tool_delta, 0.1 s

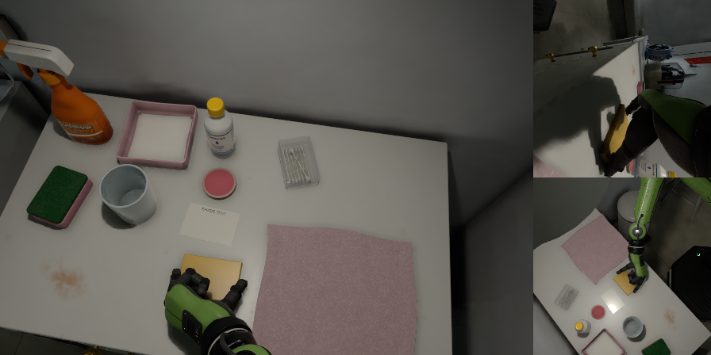R -97 665 158, 13 67 73, -99 0 17, 63, tips 13 -8 124, 15 97 126, 7 43 66, -10 41 58. Camera 677, 0 89 45, 100 1 0

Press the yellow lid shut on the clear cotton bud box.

R488500489500500500459t505528503i501475502m500500498r500501499
